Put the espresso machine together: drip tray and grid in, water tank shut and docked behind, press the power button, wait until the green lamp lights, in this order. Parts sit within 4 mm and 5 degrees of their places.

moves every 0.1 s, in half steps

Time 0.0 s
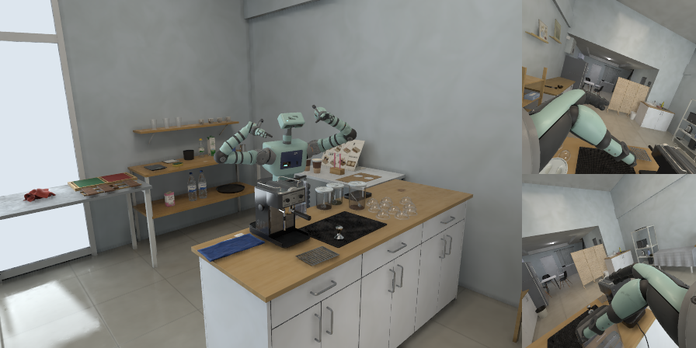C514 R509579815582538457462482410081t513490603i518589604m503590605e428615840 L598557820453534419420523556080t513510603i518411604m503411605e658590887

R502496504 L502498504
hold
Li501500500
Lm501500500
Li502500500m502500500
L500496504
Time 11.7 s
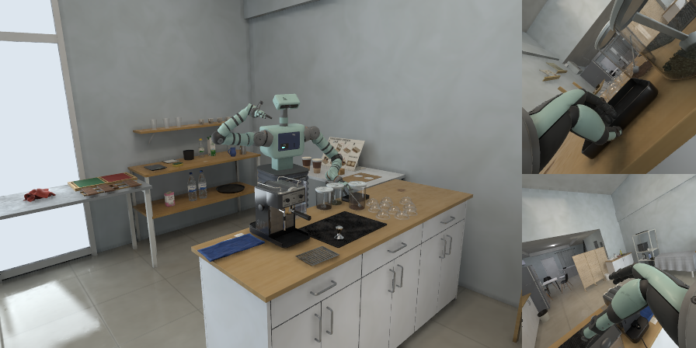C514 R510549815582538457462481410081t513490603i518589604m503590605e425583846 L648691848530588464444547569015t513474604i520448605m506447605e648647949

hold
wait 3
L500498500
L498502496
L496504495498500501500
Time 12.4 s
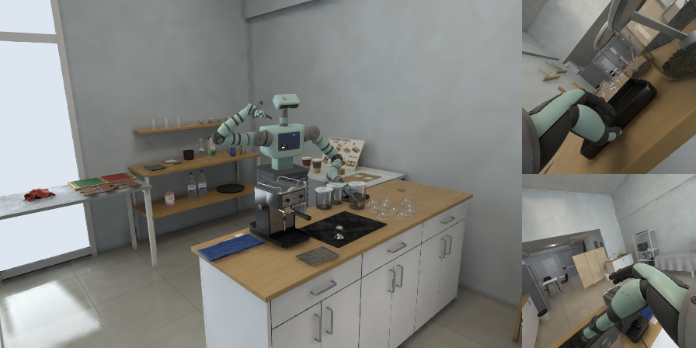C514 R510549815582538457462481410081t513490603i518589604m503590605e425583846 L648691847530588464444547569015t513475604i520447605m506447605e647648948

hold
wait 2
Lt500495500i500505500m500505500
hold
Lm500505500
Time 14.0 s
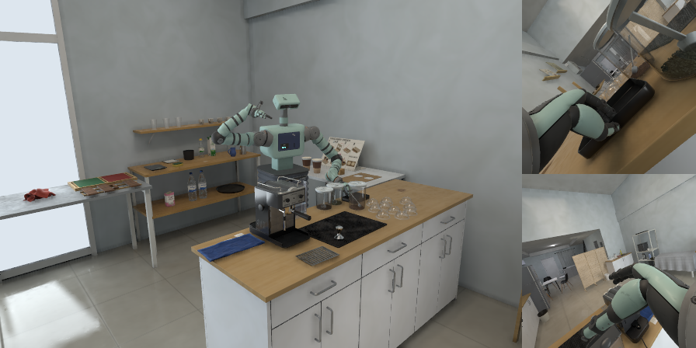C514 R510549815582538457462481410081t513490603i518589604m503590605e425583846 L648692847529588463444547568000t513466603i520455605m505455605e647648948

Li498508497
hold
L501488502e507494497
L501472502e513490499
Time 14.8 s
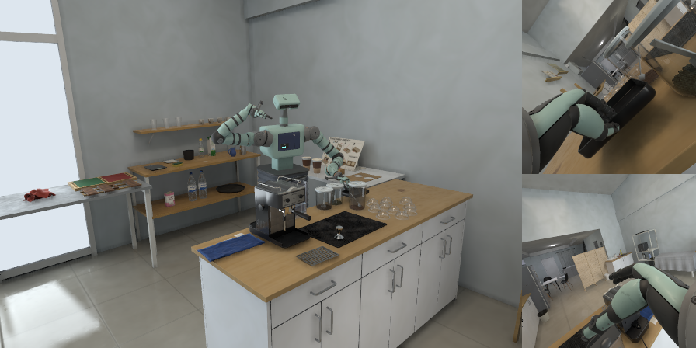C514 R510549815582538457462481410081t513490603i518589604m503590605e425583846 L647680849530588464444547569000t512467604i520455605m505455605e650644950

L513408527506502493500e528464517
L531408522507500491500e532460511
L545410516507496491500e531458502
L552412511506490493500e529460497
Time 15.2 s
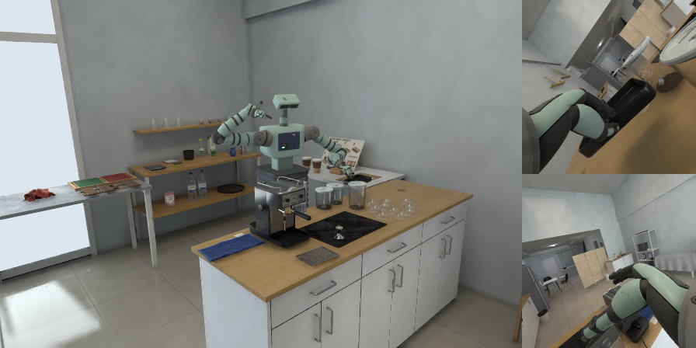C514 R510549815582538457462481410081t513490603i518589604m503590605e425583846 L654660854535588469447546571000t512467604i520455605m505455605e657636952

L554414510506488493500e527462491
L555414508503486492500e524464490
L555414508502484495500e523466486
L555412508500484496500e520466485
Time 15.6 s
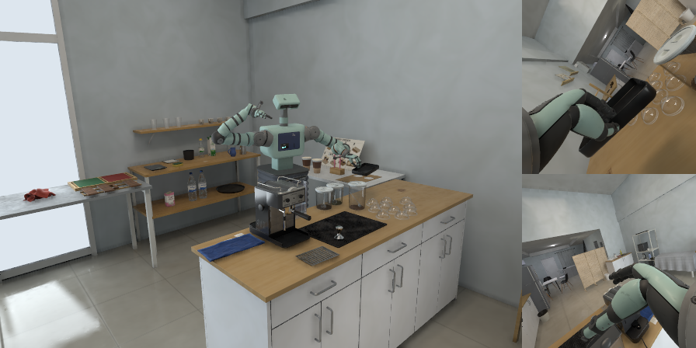C514 R510549815582538457462481410081t513490603i518589604m503590605e425583846 L666641855541588476441546567000t512467604i520455605m505455605e663627950

L556414510498482496500e517468484
L554412510497480497500e517468482
L554414510497480499500
L554412510496480500500
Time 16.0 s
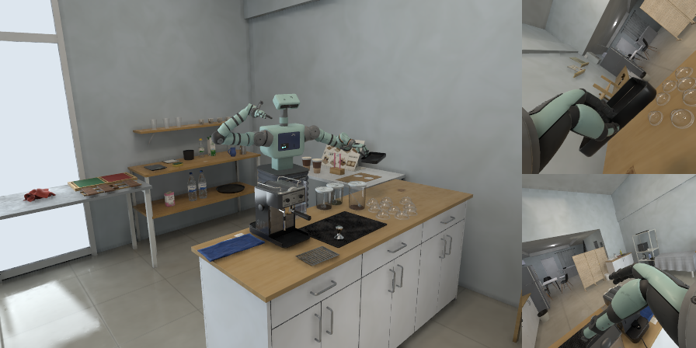C514 R510549815582538457462481410081t513490603i518589604m503590605e425583846 L679622857545587481433547557000t512467604i520455605m505455605e667620946

L552412511494480500500
L553412513493478503500
L550414512491478504500
L548416511489478505500
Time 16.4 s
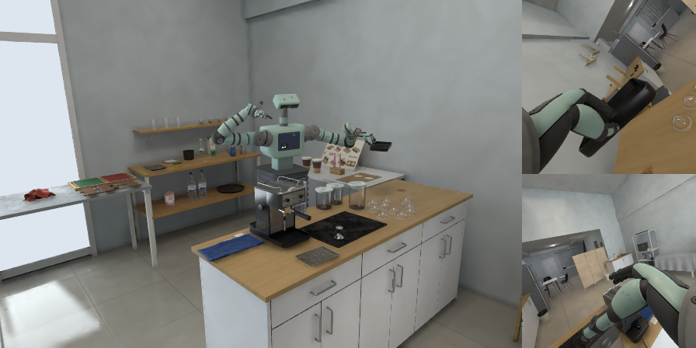C514 R510549815582538457462481410081t513490603i518589604m503590605e425583846 L691604859545588483423548543000t512467604i520455605m505455605e669613940

L541430509490480506500
L528450506493486503500
L516470502494492502500e504482490
hold
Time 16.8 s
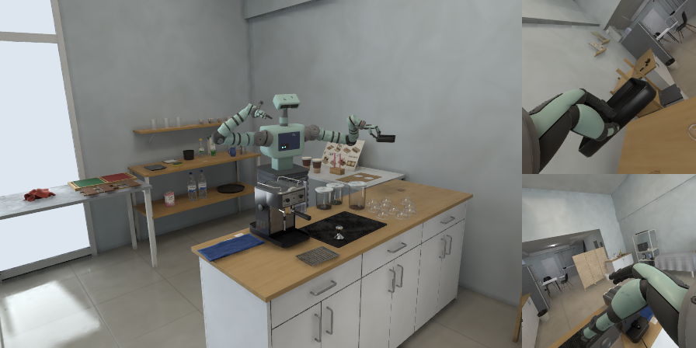C514 R510549815582538457462481410081t513490603i518589604m503590605e425583846 L698593860543589483417546531000t512467604i520455605m505455605e671607935

L499496503499500498500
hold
hold
hold
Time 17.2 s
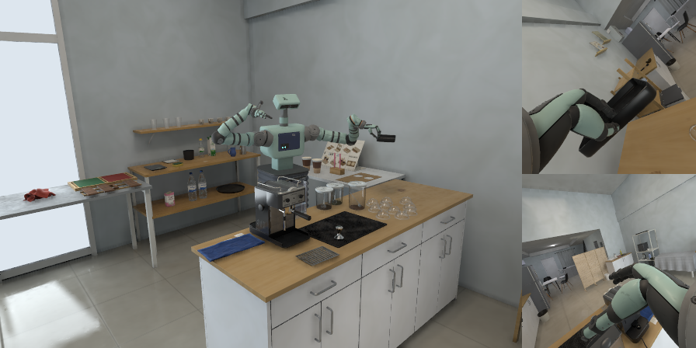C514 R510549815582538457462481410081t513490603i518589604m503590605e425583846 L698592860544588483417547531000t512467604i520455605m505455605e671607935

hold
L497498503
hold
hold
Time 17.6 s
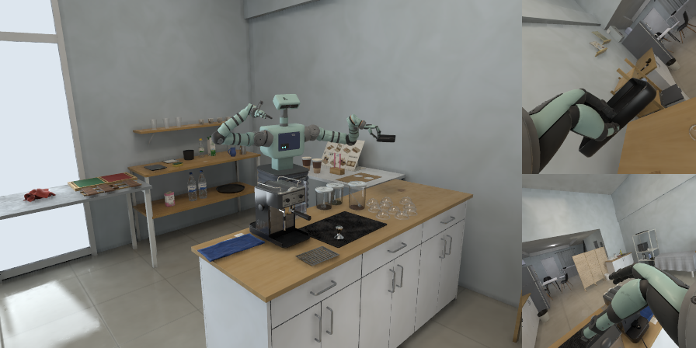C514 R510549815582538457462481410081t513490603i518589604m503590605e425583846 L698593860544588483417547531000t512467604i520455605m505455605e671607935

hold
B500499500
B501497500
B502493500
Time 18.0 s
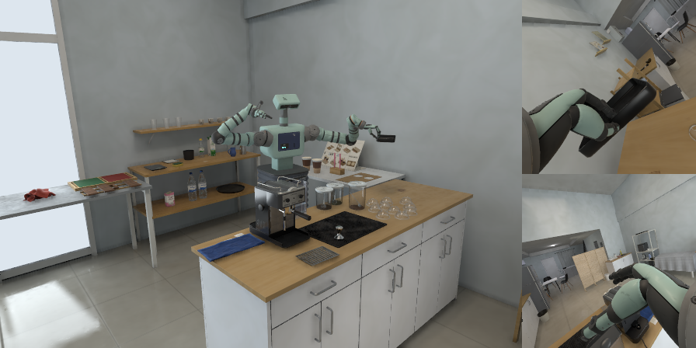C514 R510549815582538457462481410081t513490603i518589604m503590605e425583845 L698593860544588483417547531000t512467604i520455605m505455605e670607935

B502489500
R493500499502500499500 B503486501
B504482501
B505478501
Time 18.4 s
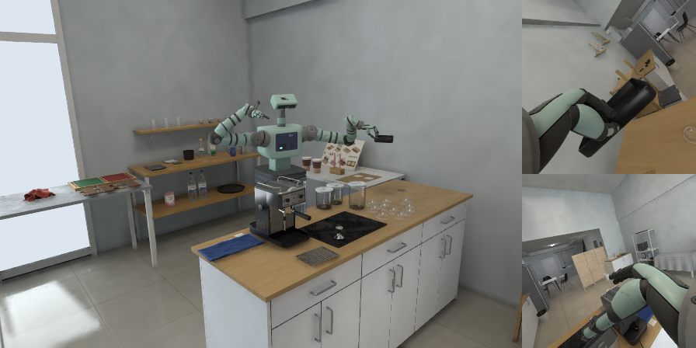C514 R504549810582538458462482409081t513490603i518589604m503590605e420583841 L692593856544588483417547531000t512467604i520455605m505455605e666607931

B505475501
B506472501
B507469500
B508465501
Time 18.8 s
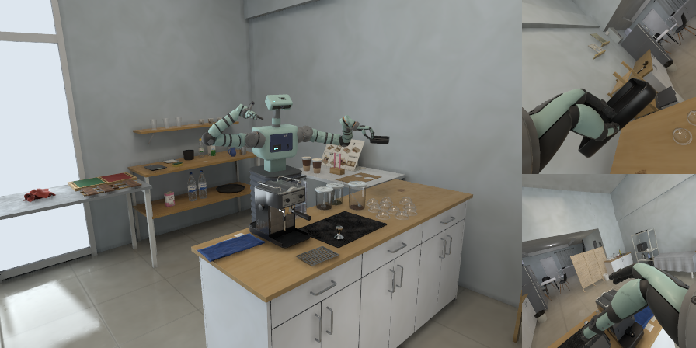C514 R494549802582538458462482409081t513490603i518589604m503590605e410583833 L682593847544588483417547531000t512467604i520455605m505455605e656607923

B508462501
R493498499 B508459501
B509456501
B510453502
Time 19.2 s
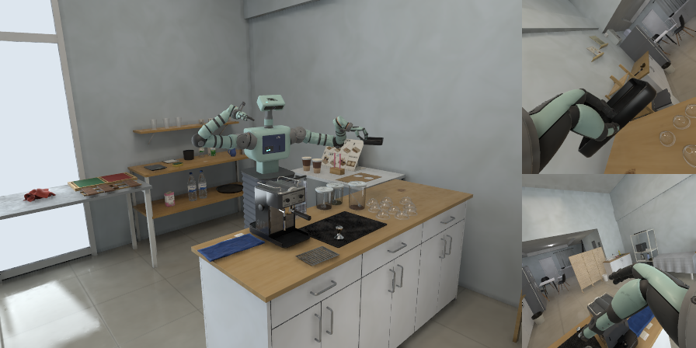C514 R479549789583538458462482409081t513490603i518589604m503590605e396583821 L667593836544588483417547530000t512467604i520455605m505455605e641607912

B511450502
B512448502
B512446502
B512443501
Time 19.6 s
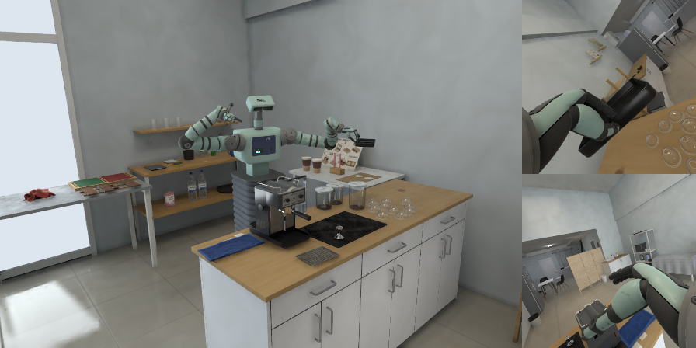C514 R462549773583538459463482409081t513490603i518589604m503590605e379583804 L649593820544588484417547530000t512467604i520455605m505455605e623607897

B513441501
B513439502
B514437502
B514435502
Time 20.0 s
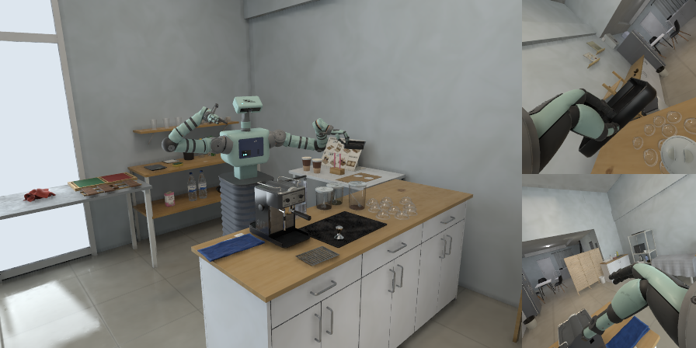C514 R440549754583538459463482409081t513490603i518589604m503590605e358583786 L628593803544588484417547530000t512467604i520455605m505455605e602607880

B514434502
B515432502
B515431502
B515431503
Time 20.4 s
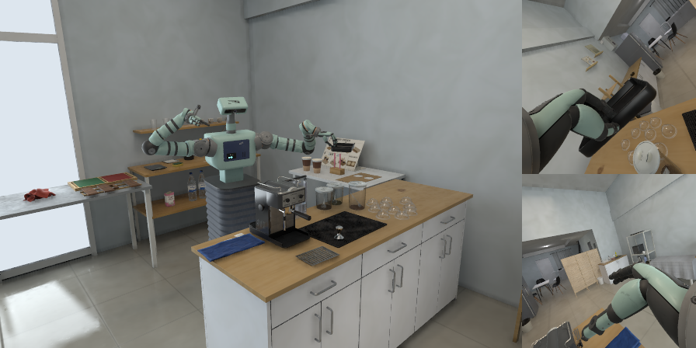C514 R417549733583538460464482408081t513490603i518589604m503590605e335583764 L604593783544588484417547529000t512467604i520455605m505455605e578607860

B516430503
B516428502
B515428502
B515428502
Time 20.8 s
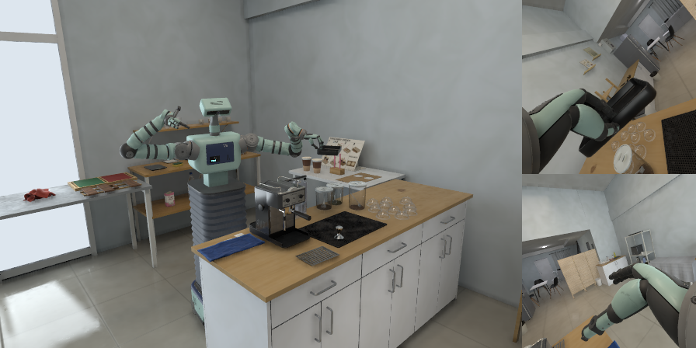C514 R394549711584538460465482408081t513490603i518589604m503590605e311583742 L580593763544588485416547528000t512467604i520455605m505455605e554607840

B516427502
B516428502
B516428502
B516428502
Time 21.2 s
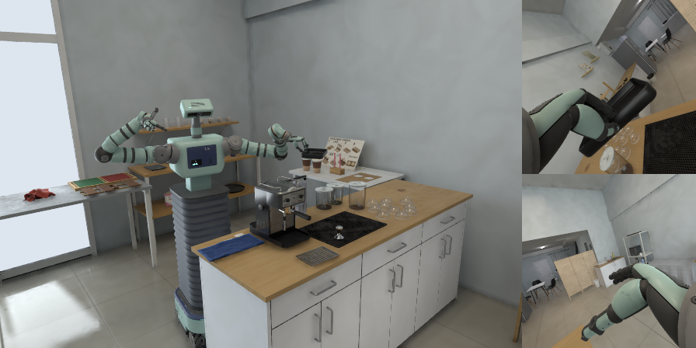C514 R369549689584538461465482408081t513490603i518589604m503590605e287583719 L555593741544588485416547528000t512467604i520455605m505455605e529607818

B516429503
B515430503
Lt501487495m500508496 B515431502
B515432502
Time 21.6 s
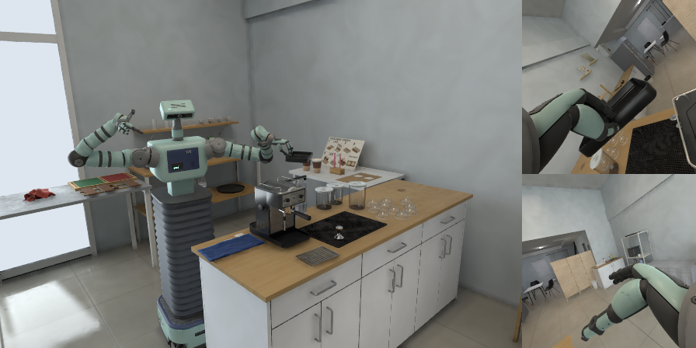C514 R346549667584538462466482408081t513490603i518589604m503590605e263583696 L532593721545588485416547527000t512467604i520455605m505455605e504607797

B514433502
B514435502
B514437502
B513438502
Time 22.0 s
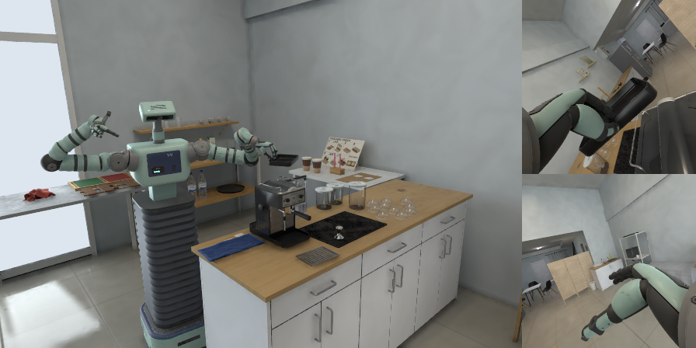C514 R325549647584538462467482408081t513490603i518589604m503590605e242583675 L510593702545588485416547527000t512467604i520455605m506455605e482607778

B513440502
B513442502
B512445501
B511447501
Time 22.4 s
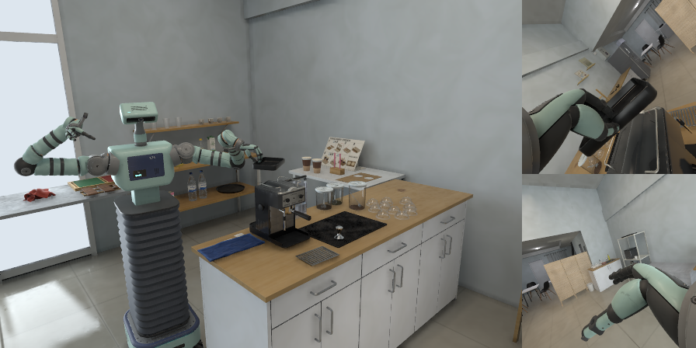C514 R306549629585538463467482407081t513490603i518589604m503590605e222583656 L491593684545588486416547526000t512467604i520456605m506455605e462607760

B511450502
B511452502
B510455501
B509458501
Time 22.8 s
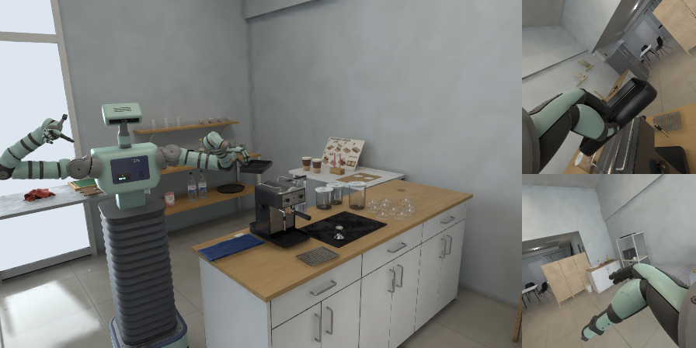C514 R291549614585538463468482407081t513490603i518589604m503590605e207583641 L476593670545588486416547526000t512467604i520456605m506455605e446607746

B508461501
B508464501
B507468501
B506471501
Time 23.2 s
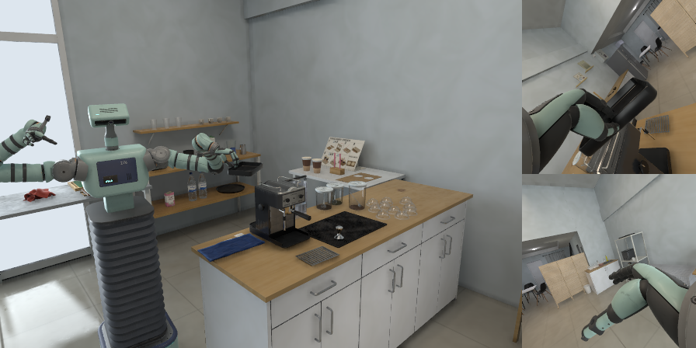C514 R279549603585538463468482407081t513490603i518589604m503590605e195583629 L464592660545588486416547526000t512467604i520456605m506455605e434607735

B505474501
B505478501
B504481501
B503484501
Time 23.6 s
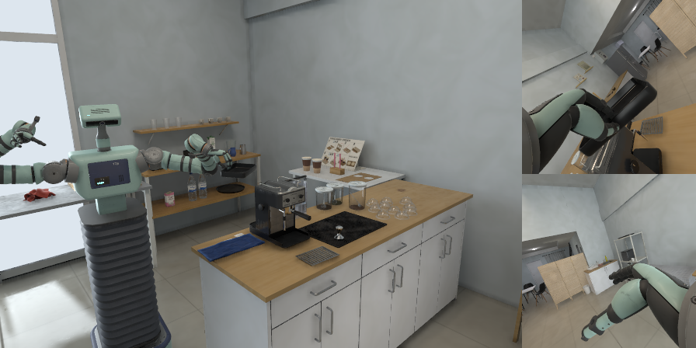C514 R273549596585538463468482407081t513490603i518589604m503590605e187583621 L457593654545588486415547525000t512467604i520456605m506455605e426607728

B503488500
B502492500
B501496500
hold
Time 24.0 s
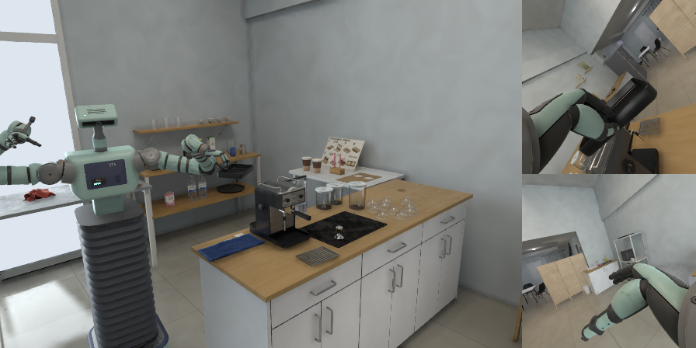C514 R270549594585538463468482407081t513490603i518589604m503590605e185583618 L455592651545588486415547525000t512467604i520456605m506455605e423607725

B504499501
B509498502
B514497503
B518496504
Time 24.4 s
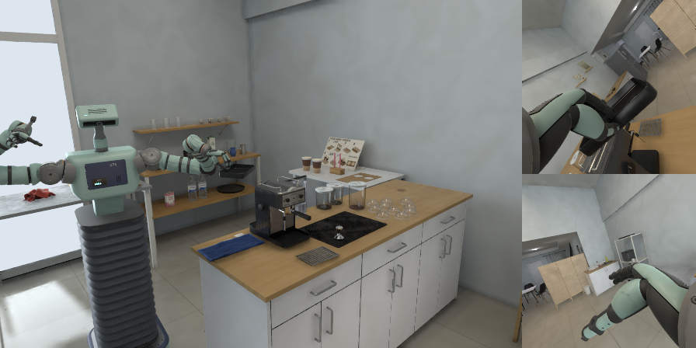C514 R273549591585538464469481407081t513490603i518589604m503590605e186583614 L457592650545588486415547525000t512467604i520456605m506455605e424607722

B523495505
B528495506
B533494507
B536492508
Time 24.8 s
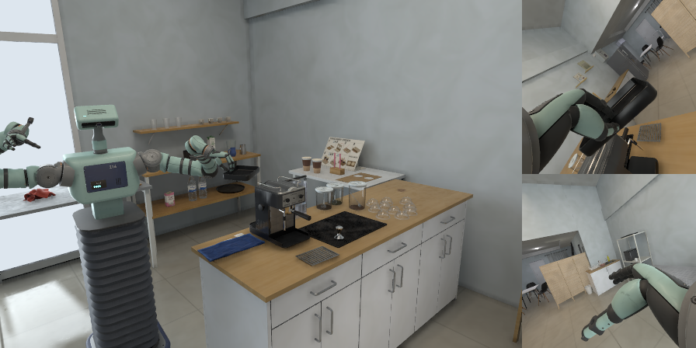C514 R280549577586538466471482406081t513490603i518589604m503590605e192583601 L463593640545588487415547523000t512467604i520456605m506455605e428607713

B540491509
B545491509
B549491510
Lt502487495m499509495 B552490511
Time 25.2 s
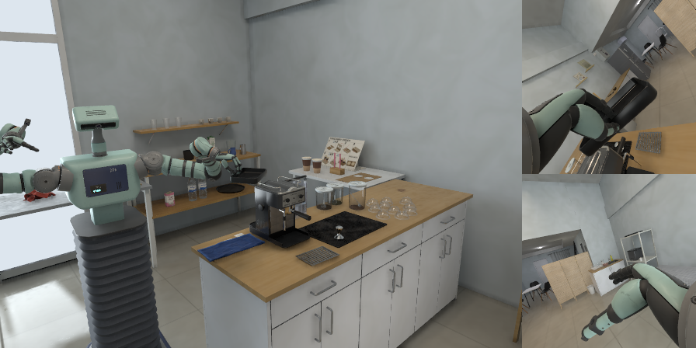C514 R291549557587538468474482405081t513490603i518589604m503590605e202583579 L472592625546588489414547520000t512467604i520456605m506455605e435607698

B555489512
B558488513
B561488513
B564488514
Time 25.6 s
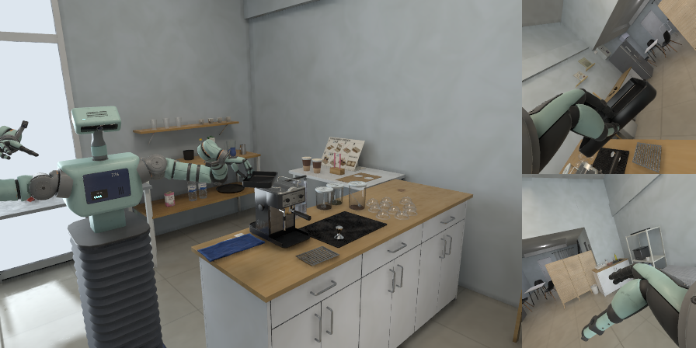C514 R306549531588538472477482404081t513490603i518589604m503590605e216583551 L484593607546588490413547517000t512467604i520456605m506455605e444607679

B566487514
B567486514
B569487515
B570487515
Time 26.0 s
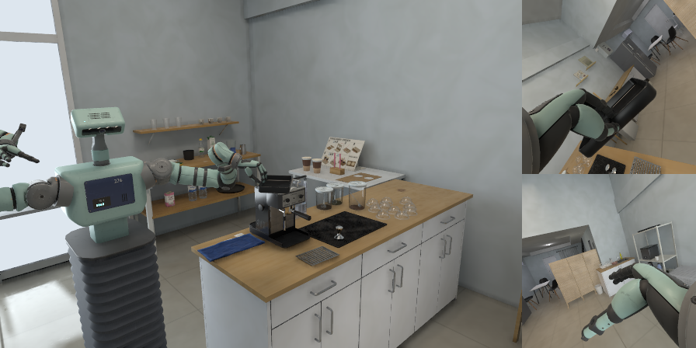C514 R325549503589538476482482403081t513490603i518589604m503590605e234583519 L500593586546588493413547513000t513467604i520456605m506455605e456607657

B571486515
B571486516
B571486516
B571486515
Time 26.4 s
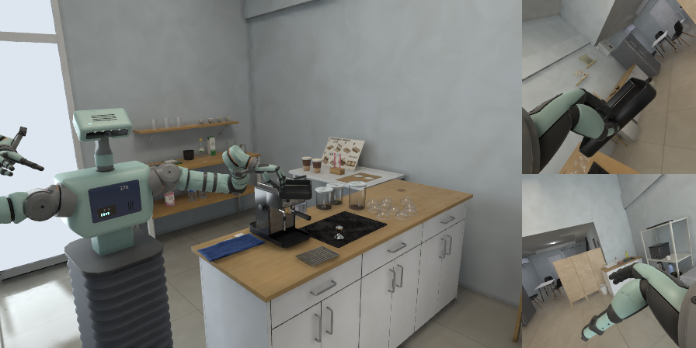C514 R347549474590538480487482403081t513490603i518589604m503590605e255583486 L517593566547588495412547509000t513467604i520456605m506455605e469607635

B570486515
B569486515
B568487515
B566487514
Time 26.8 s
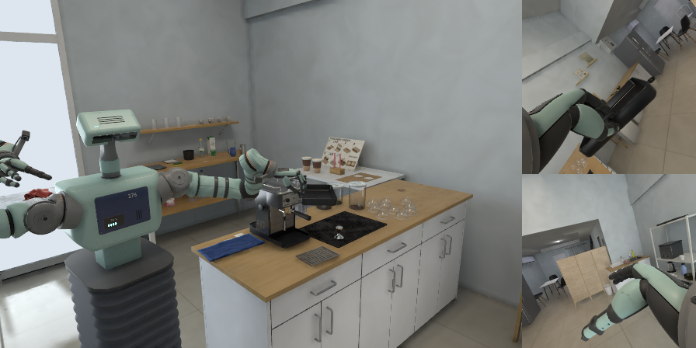C514 R368549447591538485491482402081t513490603i518589604m503590605e276583454 L534593547547588497412547505000t513467604i520456605m506455605e484607613

B564487514
B562488513
B560489513
B557489512
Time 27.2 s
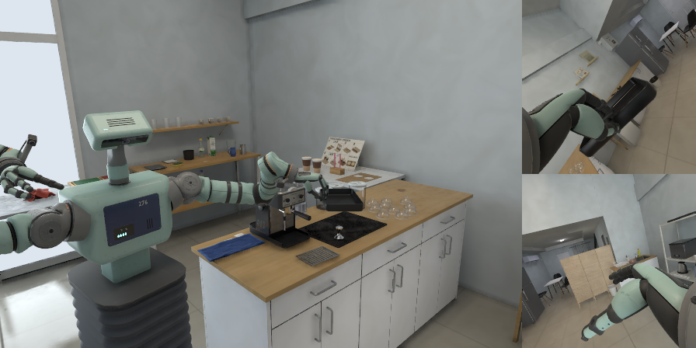C514 R389549424592538488495482402081t513490603i518589604m503590605e297583427 L550593531547588499412547501000t513467604i520456605m506455605e497607595

B553489511
B550490511
B547491510
B543491509
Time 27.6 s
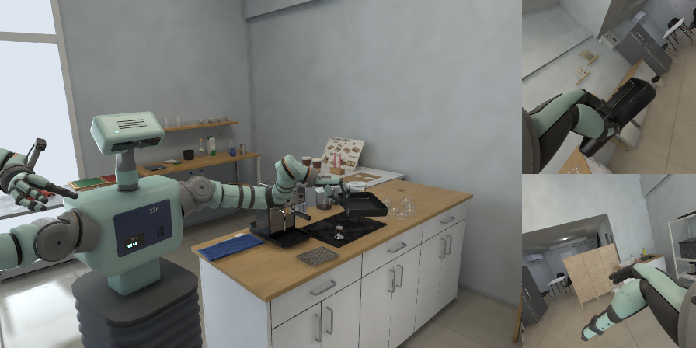C514 R406549406592538491498482402081t513490603i518589604m503590605e314583406 L563593518547588501412547498000t513467604i520456605m506455605e509607580

B538492508
B534493508
B530494507
B525495505
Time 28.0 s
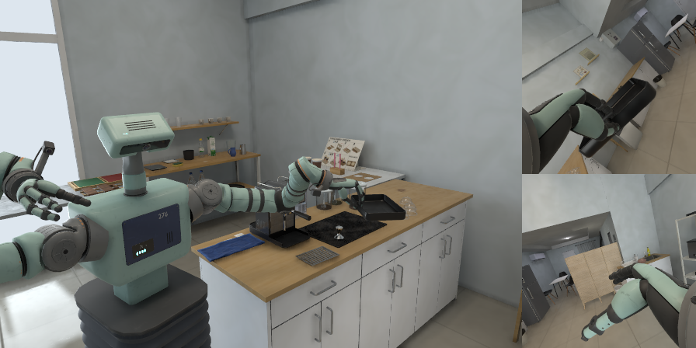C514 R417549395592538494501482402081t513490603i518589604m503590605e327583391 L573593510547588502412547496000t513467604i520456605m506455605e517607570

B520496504
B515497503
B511498502
B506499502
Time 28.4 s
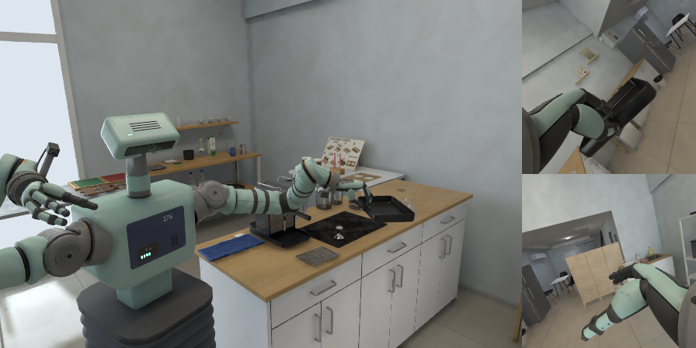C514 R422549390592538494501482402081t513490603i518589604m503590605e332583385 L576593507547588502412547495000t513467604i520456605m506455605e521607566

B504500503
B508500510
Lt503487495 B518501522
B528503534
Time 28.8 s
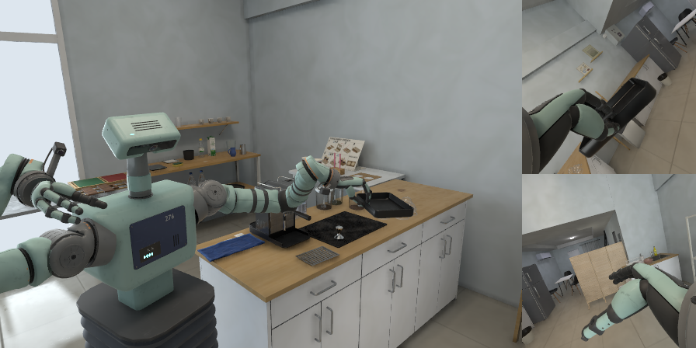C514 R430548389593537499506481402081t513490603i518589604m503590605e340583379 L578591513547588504413548491000t513467604i520456605m506456605e522607567

B537505545
B545506554
B552507562
B557508568
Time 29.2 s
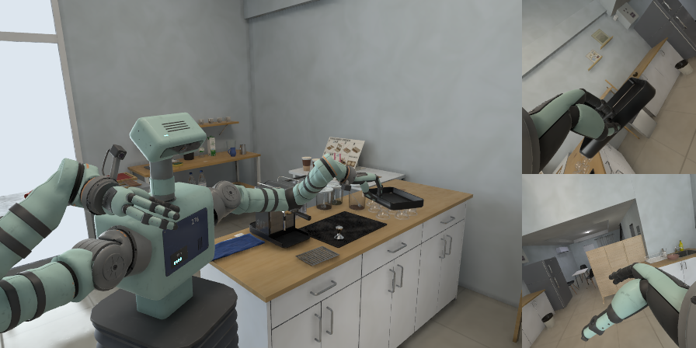C514 R469549383591538515523482404081t513490603i518589604m503590605e377583360 L593592531545588513415547476000t513467604i520456605m506456605e527607574

B560509572
B561510574
B562510575
B560509572
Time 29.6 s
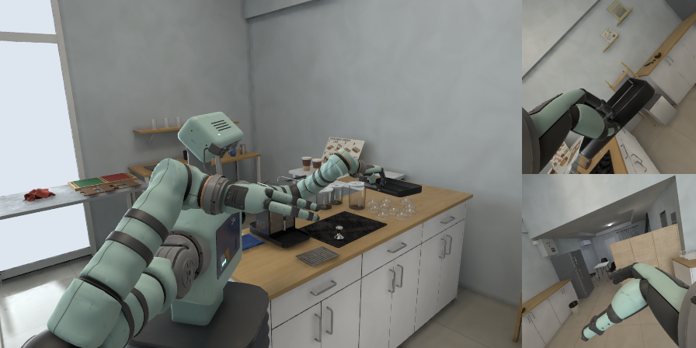C514 R519549387585538536545482412081t513490603i518589604m503590605e434583344 L605593560541588523423547457000t513467604i520455605m506456605e530607587

B556508568
B551507562
B545506554
B537505544
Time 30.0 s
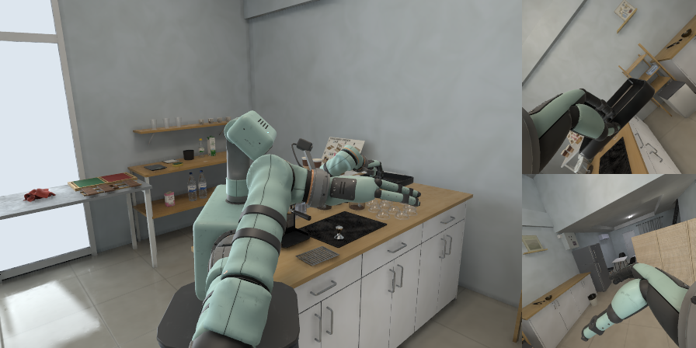C514 R557549399577538551560482422081t513490603i518589604m503590605e483583340 L610593585536588530432547444000t513467604i520455605m506456605e530607598

B528503533
B518502522
B508501510
Lt501487496i499506498m498509495
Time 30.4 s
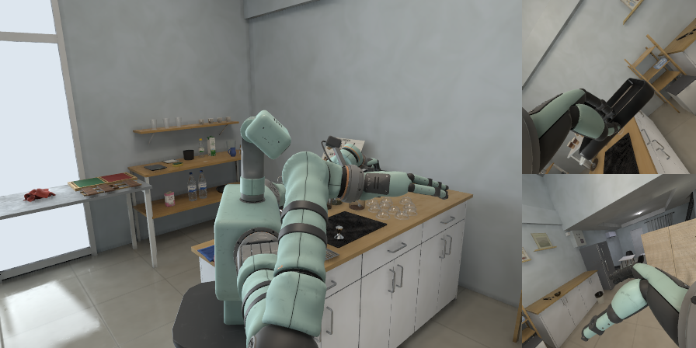C514 R567549404574538555564482426081t513490603i518589604m503590605e502583342 L610593593535588531435547440000t513467604i520455605m506456605e530607602

hold
hold
hold
hold
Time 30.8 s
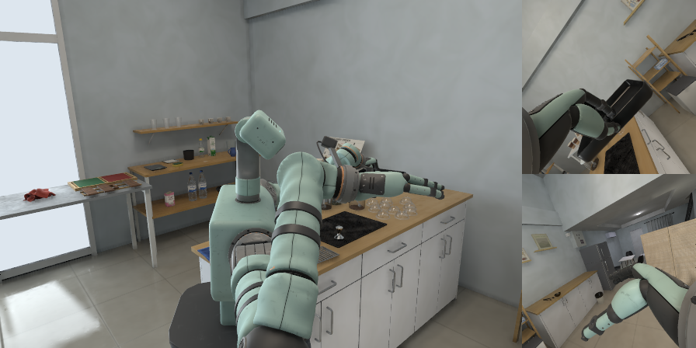C514 R566549404575538555564482425081t513490603i518589604m503590605e501583342 L609592592535588532435547440000t513467604i521455605m505456605e531607602

hold
hold
hold
hold
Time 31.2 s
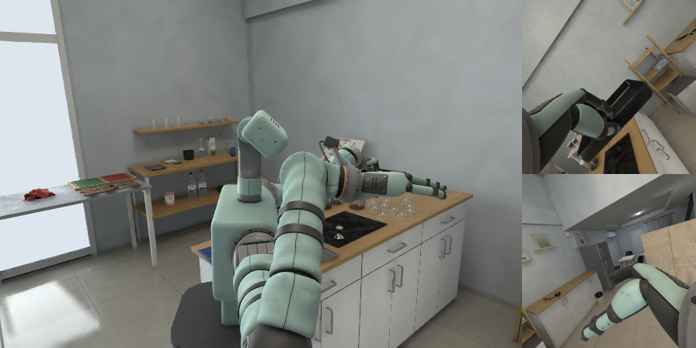C514 R566549404575538555564482425081t513490603i518589604m503590605e501583342 L610593592535588532435547440000t513467604i521455605m505456605e531607602

L505508511498496496500
L516524528496490495500
L523542547493486492500
L526556559491482489500
